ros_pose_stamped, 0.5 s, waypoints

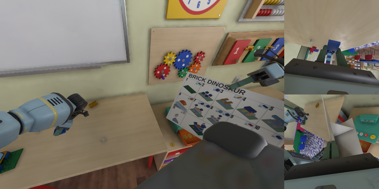R 289 -554 320, 43 59 -68, 32 -81 -50, 3. L 623 235 88, 3 71 -70, -100 5 0, 30. Base. Camera 178 -41 565, 67 -36 -65, -47 -88 0
right_pose: {position: {x: 0.2886, y: -0.5538, z: 0.3196}, orientation: {x: -0.913, y: -0.090, z: -0.265, w: 0.298}}
right_gripper: {position: 0.0027}
left_pose: {position: {x: 0.6235, y: 0.2347, z: 0.0875}, orientation: {x: -0.634, y: 0.669, z: 0.269, w: 0.280}}
left_gripper: {position: 0.0305}
base: {forward: 0.0000, left: 0.0000, turn_left: 0.000}

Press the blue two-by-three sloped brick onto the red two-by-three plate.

right_pose: {position: {x: 0.2881, y: -0.5534, z: 0.3205}, orientation: {x: -0.912, y: -0.090, z: -0.264, w: 0.300}}
right_gripper: {position: 0.0000}
left_pose: {position: {x: 0.6222, y: 0.3250, z: 0.1315}, orientation: {x: -0.635, y: 0.669, z: 0.269, w: 0.279}}
left_gripper: {position: 0.0000}
base: {forward: 0.0001, left: 0.0001, turn_left: 0.000}
